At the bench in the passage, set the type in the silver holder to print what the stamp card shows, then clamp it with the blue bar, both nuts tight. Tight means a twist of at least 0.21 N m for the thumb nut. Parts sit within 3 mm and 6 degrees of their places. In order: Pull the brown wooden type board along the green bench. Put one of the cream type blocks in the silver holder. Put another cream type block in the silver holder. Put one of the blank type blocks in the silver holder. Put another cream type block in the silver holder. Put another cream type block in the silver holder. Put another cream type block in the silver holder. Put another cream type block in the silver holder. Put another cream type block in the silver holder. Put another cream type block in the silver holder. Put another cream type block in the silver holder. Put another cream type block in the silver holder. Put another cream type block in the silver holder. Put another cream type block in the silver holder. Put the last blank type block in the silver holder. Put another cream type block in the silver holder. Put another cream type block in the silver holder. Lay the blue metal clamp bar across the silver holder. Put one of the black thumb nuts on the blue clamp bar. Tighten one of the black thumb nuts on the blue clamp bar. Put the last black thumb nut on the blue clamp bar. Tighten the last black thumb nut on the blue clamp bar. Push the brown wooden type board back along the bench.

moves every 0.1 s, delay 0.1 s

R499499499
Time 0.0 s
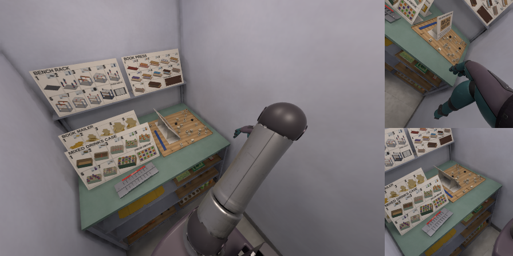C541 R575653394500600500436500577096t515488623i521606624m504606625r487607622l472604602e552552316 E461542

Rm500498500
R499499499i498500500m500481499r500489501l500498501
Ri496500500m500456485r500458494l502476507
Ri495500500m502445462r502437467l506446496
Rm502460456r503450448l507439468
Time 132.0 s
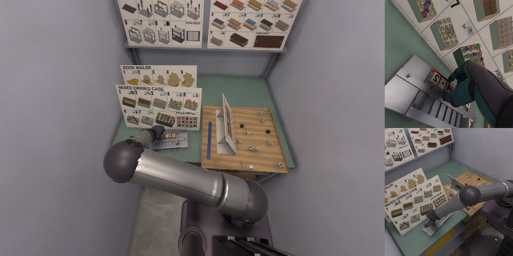C557 R445699362519598503491499600013t515528624i515566626m507545563r490542556l478542551e461580279 E503557

Ri500501500m500499503r500499502l500499501
Rm500499507r500499504l501497503
Rm500498507l500499504
R501494499m499499507r500500506l500499503
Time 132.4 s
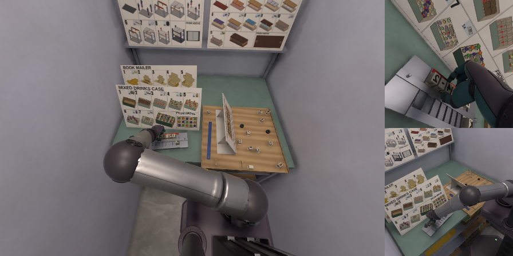C557 R445699362518598503491499600016t515526624i515568626m507544566r490541558l478541552e461580279 E503557

R501486499t500498500i500502500m499500505l500501504e506488502
R503471499500501500500m500500502r500500504l501499504e512475501
R508458501500503500500t500498500m500501502l501499504e517466501
R522447503500507501500r500500502e524456500
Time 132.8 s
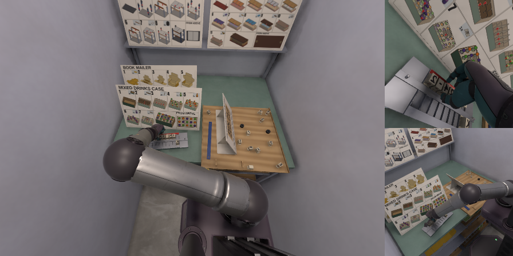C557 R446695362519598502491499600018t515524624i515570626m506543573r490541564l478540557e463576279 E503557

R538443506500509501500e530452500
R553446508500511501500e534453502
R563452510500512501500
R569460511500512502500
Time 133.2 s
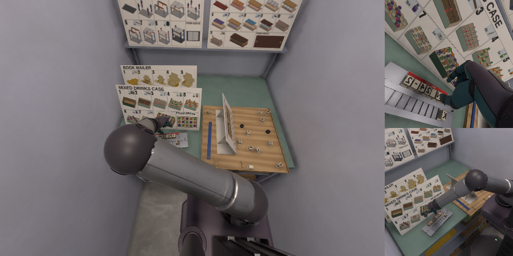C557 R456676364517598501501499600019t515523624i515571626m506544574r490541566l479539559e472560279 E503557

R572464512500513502500
R574468513500513502500
R575471513500513502500
R576473514500514502500
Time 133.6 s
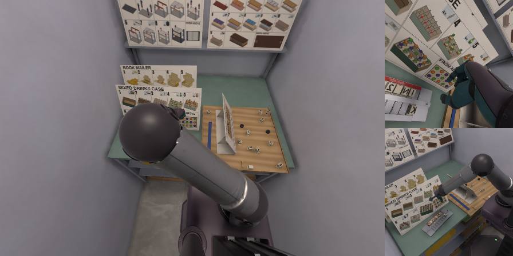C557 R480663368515599499516499599019t515523624i515571626m506544574r490541566l479539559e484548281 E503557

R576475514500515503500
R576476515500516502500
R576479515501516502500
R577482516501517502500
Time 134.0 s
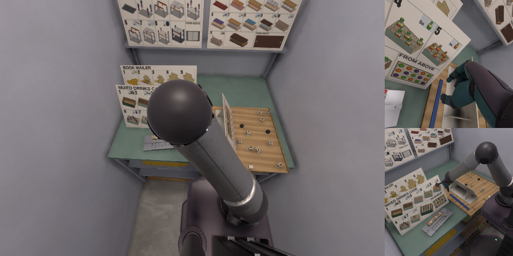C557 R506654374511599496533500594019t515523624i515571626m506544574r490541566l479539559e497540286 E503557

R578486516502518502500
R579492517502518502500
R579499517502518502500
R578507517502516502500
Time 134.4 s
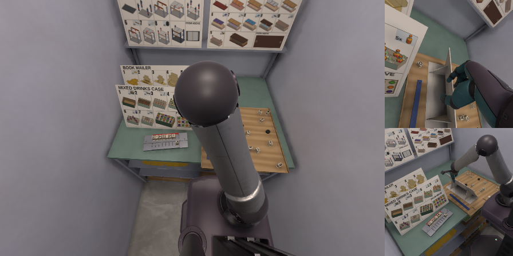C557 R533649380507600496552500585019t515523624i515571626m506544574r490541566l479539559e506538293 E503557

R577514516502515501500
R576521515502513501500
R575526514502511501500
R573531514502509501500
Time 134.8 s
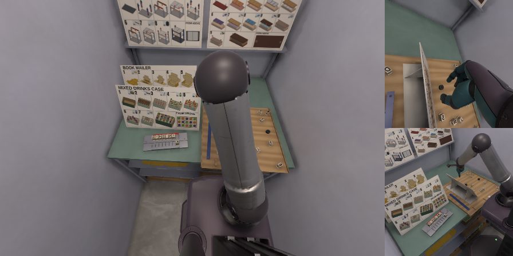C557 R560654387505600496567500574019t515523624i515571626m506544574r490541566l479539559e514542307 E503557

R572534513502508501500
R570536513502507501500
R570538512502506501500
R568540511502505501500
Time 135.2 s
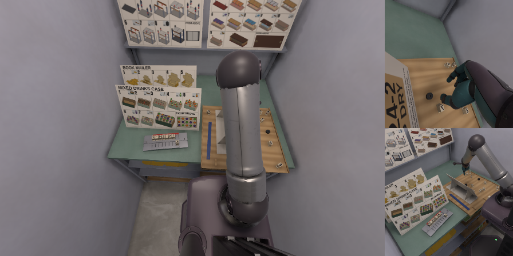C557 R585665392503600497575500566019t515523624i515571626m506544574r490541566l479539559e528551322 E503557

R566540511502505502500
R561538510501504501500
R554535509501504501500
R544530507501503500500
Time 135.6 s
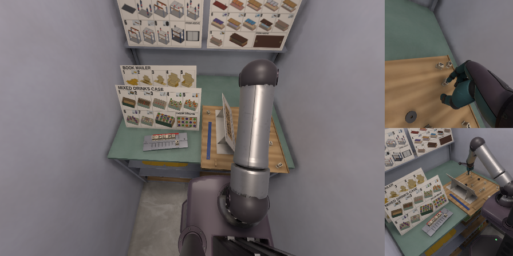C557 R608679397501600499579500561019t515523624i515571626m506544574r490541566l479539559e547563333 E503557

R534524506501503500500
R524516504501503500500
R515510502
R507505501
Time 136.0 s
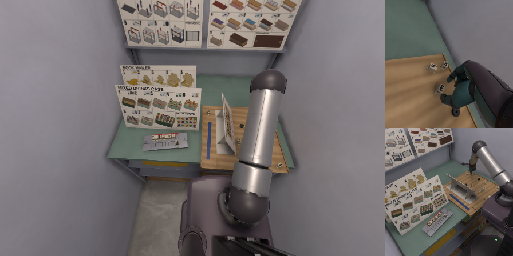C557 R621689399500600499581501558019t515523624i515571626m506544574r490541566l479539559e558573337 E503557

hold
hold
hold
hold
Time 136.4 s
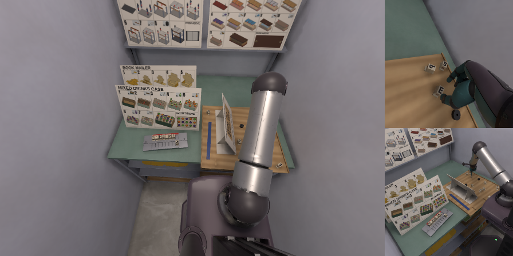C557 R623690400500600499582500558019t515523624i515571626m506544574r490541566l479539559e560575337 E503557

hold
R499499499
R498499499
hold
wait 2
